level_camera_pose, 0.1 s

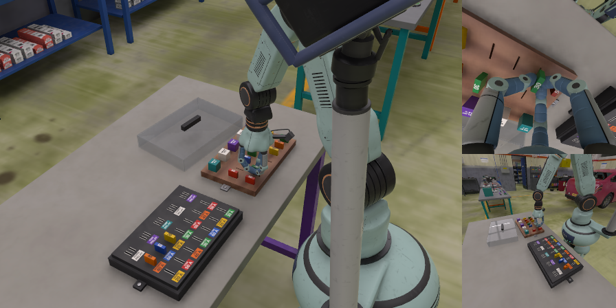R 67 858 1025, 1 100 -1, -51 0 -86, 3, tips 0 -12 145, 5 7 142, -5 7 143. Base. Camera 904, 0 62 79, 100 0 0
R517715506501600499449500414003t500500500i500500500m500500500 B500500500

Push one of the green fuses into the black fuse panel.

R515707504501600499449500414045t500536471i466476460m534476458
